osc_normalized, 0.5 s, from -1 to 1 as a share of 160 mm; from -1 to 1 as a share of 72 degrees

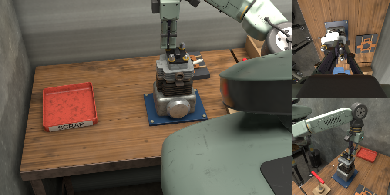R 749 -7 248, 0 0 -100, 98 -22 0, 14. Base. Camera -133 288 846, 73 -19 -66, -26 -97 -2

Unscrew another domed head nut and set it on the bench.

[-0.013, -0.006, -0.001, 0.000, 0.001, 0.745, 0.87, 0.000, 0.000, 0.000]
